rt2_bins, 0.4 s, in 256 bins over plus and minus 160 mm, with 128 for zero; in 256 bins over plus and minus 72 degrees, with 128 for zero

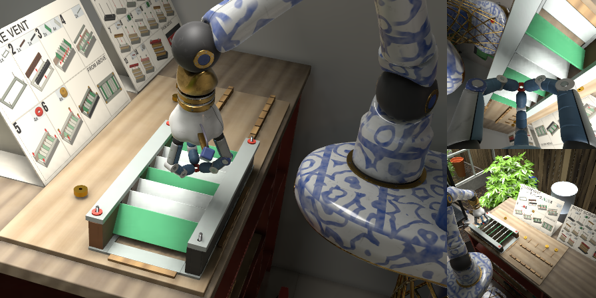R 391 238 134, 0 -20 -98, 100 0 0, 12, tips 0 -14 132, 11 7 132, -13 7 132. Camera 147 1092 707, 19 -84 -51, -96 -28 9

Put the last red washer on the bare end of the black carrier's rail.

0 97 204 130 123 128 128 255 128 128 128 128 128 128 128 128 128
